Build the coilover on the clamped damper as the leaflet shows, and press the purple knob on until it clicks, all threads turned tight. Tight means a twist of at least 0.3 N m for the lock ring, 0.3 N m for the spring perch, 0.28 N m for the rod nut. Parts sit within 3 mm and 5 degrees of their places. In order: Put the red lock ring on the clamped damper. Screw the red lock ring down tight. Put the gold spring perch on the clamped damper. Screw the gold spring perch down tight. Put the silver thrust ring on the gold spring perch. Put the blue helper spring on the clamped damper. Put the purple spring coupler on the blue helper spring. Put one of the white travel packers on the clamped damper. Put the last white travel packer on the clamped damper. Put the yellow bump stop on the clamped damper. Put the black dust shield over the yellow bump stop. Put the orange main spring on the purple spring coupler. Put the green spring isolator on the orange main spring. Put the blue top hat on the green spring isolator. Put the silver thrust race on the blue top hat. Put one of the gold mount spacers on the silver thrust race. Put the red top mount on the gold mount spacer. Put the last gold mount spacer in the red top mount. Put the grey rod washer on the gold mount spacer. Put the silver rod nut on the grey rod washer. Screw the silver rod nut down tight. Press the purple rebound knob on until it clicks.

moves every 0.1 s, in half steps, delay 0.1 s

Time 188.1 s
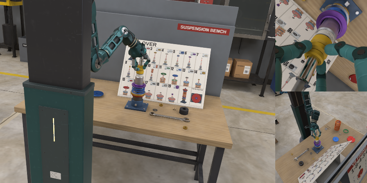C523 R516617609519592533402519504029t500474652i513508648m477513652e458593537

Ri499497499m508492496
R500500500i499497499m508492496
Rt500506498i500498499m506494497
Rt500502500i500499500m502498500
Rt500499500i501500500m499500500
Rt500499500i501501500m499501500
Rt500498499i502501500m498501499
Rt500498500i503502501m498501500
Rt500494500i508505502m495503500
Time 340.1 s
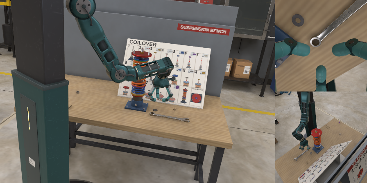C523 R547657587500600500509500400040t500472637i524514637m475514637e488605544

R500530500e500532500
R500536500e500540500
R500528500e500532500
R500514500e500516500
hold
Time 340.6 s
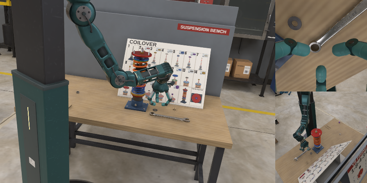C523 R547664587500600500509500400040t500472637i524514637m475514637e488612544

hold
R499500516
R499500534
R497500556
R496500568500502500500
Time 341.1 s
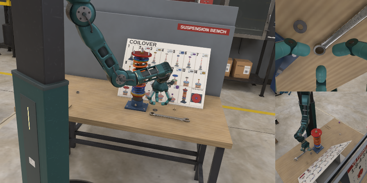C523 R547664592500600500509500400040t500472637i524514637m475514637e489612546

R495500560
R496500544
R498500522
hold
hold
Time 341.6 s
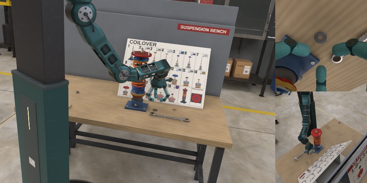C523 R546664604500600500508500400040t500472637i524514637m475514637e491609552

R500512500
R498528500
R498544500
R500556500
R500556500
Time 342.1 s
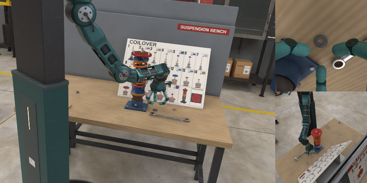C523 R546671604500600500508500400040t500472637i524514637m475514637e491609552

R500548500
R500534500
R500520500
R500510500
hold
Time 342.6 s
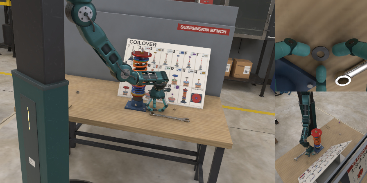C523 R546681604500600500508500400040t500472637i524514637m475514637e492607553

hold
hold
Rt500506500i495497500m505497500
R500502500
hold
Rt500503500i495497500m505497500
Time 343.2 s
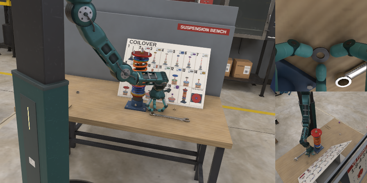C523 R546682604500600500508500400031t500477637i521512637m479512637e492607553

Rt500502500i495497500m505497500
Rt500503500
Rt500501500i495497500m501500500
Rt500500499i497498498m503498498
Rt500502497i495497496m505497496
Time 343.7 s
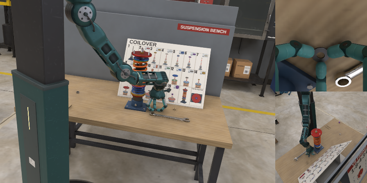C523 R546681604500600500508500400024t500479637i517510638m482510637e493607553

hold
hold
Ri496498497m505497497
R500496500
R500488500
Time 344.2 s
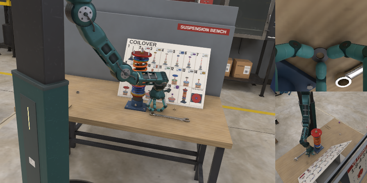C523 R546682604500600500508500400024t500478636i517510637m483510637e493607553

R504474498500498498500
R510458499499494494500
R526448498497488486500
R545446496494478477500
R563446494493468469500
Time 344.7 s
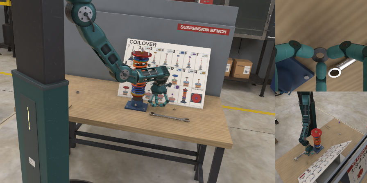C523 R550672603507600499514498401024t500478636i517510636m483510637e491608553

R575448495489460463500
R581448495488456459500
R579446497488456459500
R574442501486456461500
R570438502485456463500
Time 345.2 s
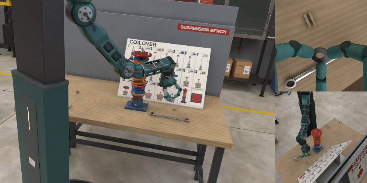C523 R571658602542591499546478414024t500478636i517510636m483510637e497604555

R568436504483454462500
R564434506483454462500
R560432507481454464500
R555430509481454466500
R549428511479454466500
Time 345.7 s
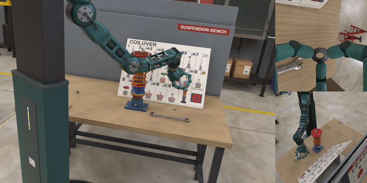C523 R589639604569572510564447444024t500478636i517510636m483510637e502598557

R545428510477454466500t500503499i496497497m504496497
R541428512477454468500i496497497m504496497
R535430511476454472500i496497497m504496497
R529432511474454474500i496497497m504496497
R525432508472452473500i496497497m504496497
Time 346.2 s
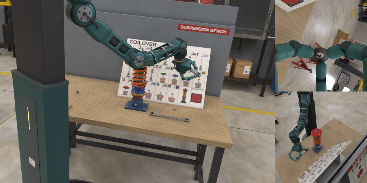C523 R600620608578555530560421486024t500478637i517510636m483510637e508591558

R521434508470452473500i496497497m504496497
R516438505470452475500i496497497m504496497
R512440503468454477500i497497497m504496497
R508442499468454479500i497497497m504496497
R502444498466454481500i497497498m504496497
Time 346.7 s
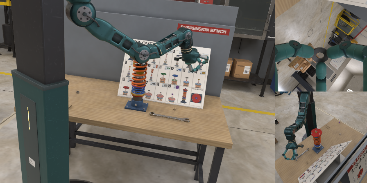C523 R605603609572548549537413532024t500478637i517510636m483510636e513584559

R499446494465454483500i497497498m504496497
R495450489463454487500i497497498m504496497
R492452483463454489500i497497498m504496497
R490454477463454491500i497497498m504496497
R488458475463456493500i497497498m504496497
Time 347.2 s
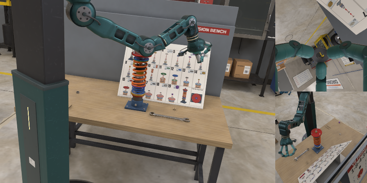C523 R603589607555558560503426568024t500478637i517510636m483510636e518575559

R488466477468464493500t500503498i497497498m504496497
R490476483476476496500i497497498m504496497
R493488489486486499500i497497498m504496497
Ri497497498m504496497
R500498500i497497498m504496497
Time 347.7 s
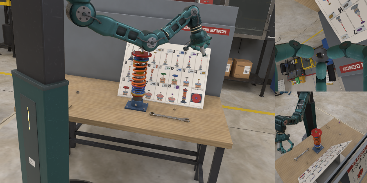C523 R600583602543569558482443580024t500478637i517510636m483510636e521568559

Ri497497498m504496497
Ri497497498m504496497
Ri497497498m504495497
Ri497497498m504495497
Ri497497498m504495497
Ri497497498m504495497
Ri497497498m504495497
R498500502i497497498m504495497
Ri498497498m504495497
Ri498497499m504495497 B499500500
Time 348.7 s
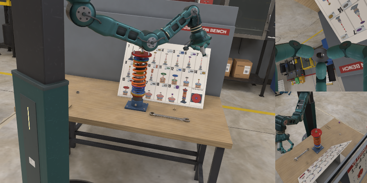C523 R600583602543569558483443580024t500478637i517510636m483510636e521568560

R500500500i498497499m504495497 B492500500
Ri498497499m503496498 B480500500
Rt500502498i499497499m503497498 B466500500
Ri499497499m503497498 B453500501
Ri499497499m503497498 B444500501
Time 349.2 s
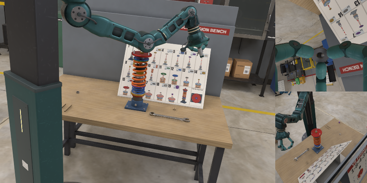C523 R594584595543569558483443580024t500478636i517510637m483510636e516568554

R495494493i499497499m503497498 B440500501
Ri499497499m503497498 B439500501
Ri499497499m503497498 B442500501
Ri499497499m503497498 B449500500
Rt500502499i499497498m503497498 B459500500
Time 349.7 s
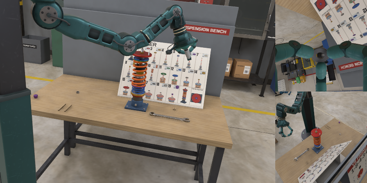C523 R573583570543569558482443580024t500478636i517510637m483510636e496568530

Ri499497498m503497498 B472500500
Ri499497498m503497498 B487500501
Ri499497499m503497498 B499500506
Ri499497499m503497498 B505500517
Ri499497499m503497498 B509500532
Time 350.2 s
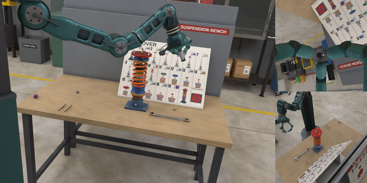C523 R566583565543569559481443580024t500478636i517510636m483510636e488569521

R498500504i499497499m503497498 B512500547
Ri499497499m503497498 B514501559
R496498504498498500500i499497499m503497498 B516501568
R497500506i499497499m503497498 B518501572
R500502504500500500500i499497499m503497498 B519501574
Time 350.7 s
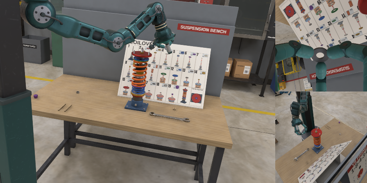C523 R548583602529569566465443575024t500478636i517510636m483510636e481568541

Ri499497499m503497498 B518501573
Ri499497499m503497498 B516501568
Ri499497499m503497498 B514501559
Ri499497499m503497498 B512501549
R502498496i499497499m503497498 B509500536
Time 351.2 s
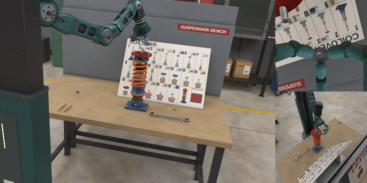C523 R516583642512569571448443564024t500478636i517510636m483510636e466568567

Ri499497499m503497498 B505500520
R504498496i499497499m503497498
R505498494i499497499m503497498
Ri499497499m503497498
Ri499497499m503497498
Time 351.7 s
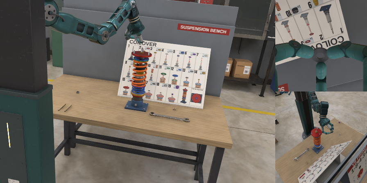C523 R509583649509569572445443561024t500478636i517510636m483510636e461568573

Ri499497499m503497498
Ri499497499m503497498
Ri499497499m503497498
Ri499497499m503497498
Ri499497499m503497498
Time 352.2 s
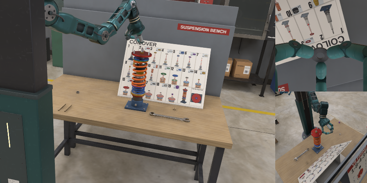C523 R509583649509569572445443561024t500478636i517510636m483510636e461568573

Ri499497499m503497498
Rt500502500i499497499m503497498
R501502494496494498500i499497499m503497498
R501502486491488493500i499497499m503497498
R506504474481478488500t500502499i499497499m502497498
R507506463471468485500i499497498m502497498
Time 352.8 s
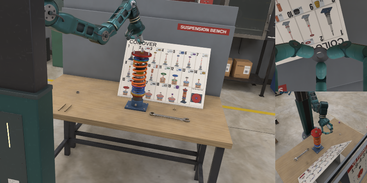C523 R509584647507571570441446560024t500478637i517510637m483510636e461568572

R511506451463462483500i498497498m503497498
R511504443459458482500t500503498i498497498m503497498
R514502437457458484500i497496498m503496498
R516500433455460486500i497496498m503496498
R518498431455460488500i497496498m503496498
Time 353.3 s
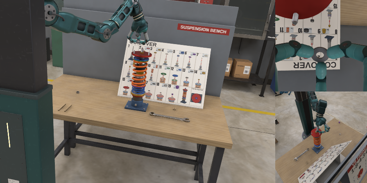C523 R512585633499589545416475548024t500478637i517510636m483510636e464565572

R519494429455460488500i497496498m503496497
R518494433459466490500i497496498m503496497
R515496441462472495500i498496498m503496498
R510502459472480497500i498496498m503496498
R506506476484488499500i498496498m503496498
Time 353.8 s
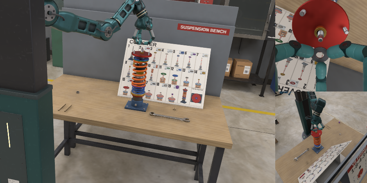C523 R516585615499600507403497523024t500478637i517510637m483510636e465563572

Ri498496498m503496498
R500502498i498496498m503496498
Ri498496498m503496498
Ri498496498m503496498
Rt500504498i498496498m503496498
R500504500i498496498m503496498
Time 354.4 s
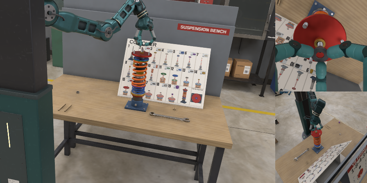C523 R517586611499600500402499518024t500478637i517510637m483510637e465563571

R500510502500500498500t500503498i498496498m503496498
R498518502i498496498m503496497
R498526504i498496498m503496497
R500532502i498496498m503496497
R500532502t500504498i498496498m503496498
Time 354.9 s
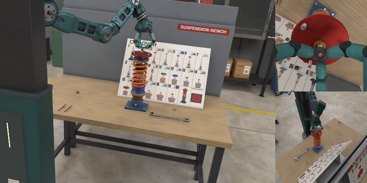C523 R517590612500600500402500518024t500478637i517510637m483510636e464566571

R500526500i498496498m503496498
R500516500i498496498m503496498
R500506500t500503498i498496498m503496498
Ri498496498m503496498
Ri498496498m503496498
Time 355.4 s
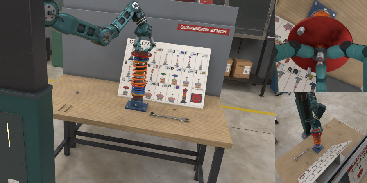C523 R517595612500600500402500518024t500478637i517510637m483510637e464569570

Ri498496498m503496498
Ri498497498m502497498
Rt500501499i499499499m501499499
Rt500499500i501500500m499500500
hold
Rt500498500i502501500m498501500
Rt500494500i506503500m494503500
Rt500493500i508505500m492505500
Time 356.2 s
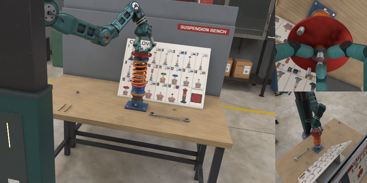C523 R517595612500600500402500518026t500477637i518510637m483510637e464570570

Rt500495500
hold
hold
hold
hold
R500488500
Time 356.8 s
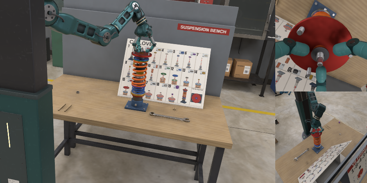C523 R517595612500600500402500518042t500471637i526515637m475515637e464570570

R500474502t500499500i497498500m503498500
R497456516500494500500t500505500i495497500m505497500
R489448531498486500500t500506500
R479456554498478500500t500503499i499499499m501499499
R467478571496470502500t500503498i496498497m504498497
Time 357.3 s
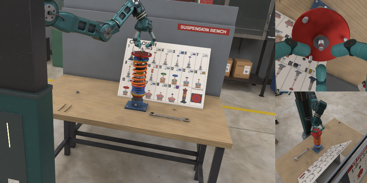C523 R516587615500600499401500513034t500474637i522513637m478513637e464563573

R453512576496462502500t500499500i499500500m501500500
R443542571498460500500t500500499i497498499m503498499
R436564562498460500500t500501500i496498499m504498499
R431576556498462502500t500500501i500500501m500500501
R427580550498462502500t500503500i498499499m502499499
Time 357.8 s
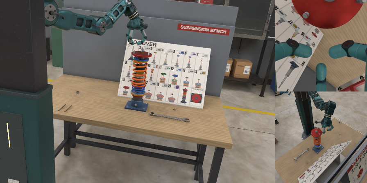C523 R504592633500600496402499480029t500475635i519511635m481511635e455560580

R424580543500462502500t500501501i503501502m497502502
R420580539500464500500i502501501m498501501
R418580537500464500500
R417580533500464502500
R415578526502464502500
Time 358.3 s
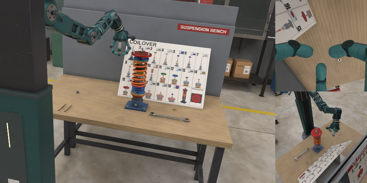C523 R483613645501600494414498448029t500477636i520511636m480511636e443574580

R412578522502464502500
R410576518502464502500
R408576514502466502500
R409576508502466502500
R407574502504466502500
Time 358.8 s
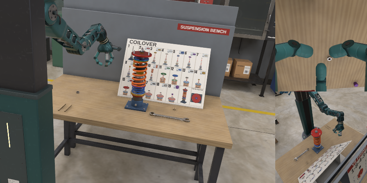C523 R459634650501600495436497423030t500477636i520512636m480511636e431587577

R408574498504466502500
R406574491504466502500
R407570487504468502500
R411566484504470502500
R419560483504472502500
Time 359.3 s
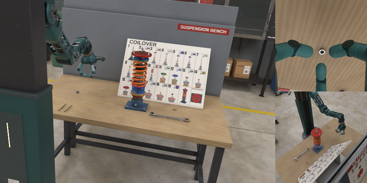C523 R434654649501600498463498407030t500477636i520512636m480511636e420599568

R439544484504480502500
R461528488502486502500
R482514494
R494506497500498500500
hold
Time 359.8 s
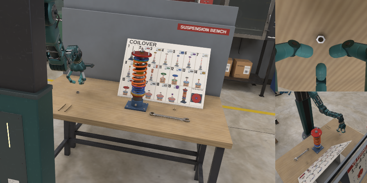C523 R420664646500600500479500402030t500477636i520512636m480511636e415605563

hold
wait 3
R502500500
hold
hold
hold
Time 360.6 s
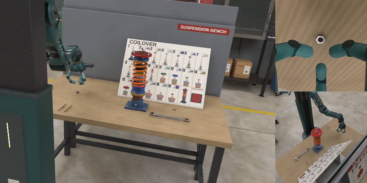C523 R420664646500600500479500402030t500477636i520512636m480511636e415605562

R500512500
R500526500
R498544500
R498554500500502500500
R498556500
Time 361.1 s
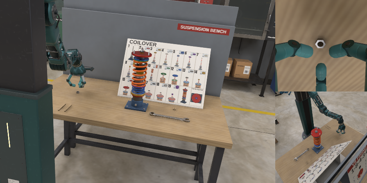C523 R420671646500600500479500402030t500477636i520512636m480511636e415605563

R500548500
R500532500
R500520498
R500510500
hold
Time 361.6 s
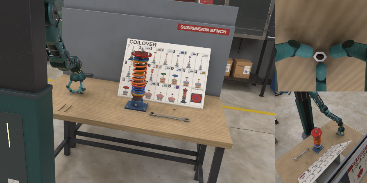C523 R420681645500600500478500402030t500477636i520512636m480511636e415602566

hold
hold
R500502500t500503500i498499500m502499500
Rt500505500i496498500m504498500
R500502500t500505500
Rt500504500i496498500m504497500
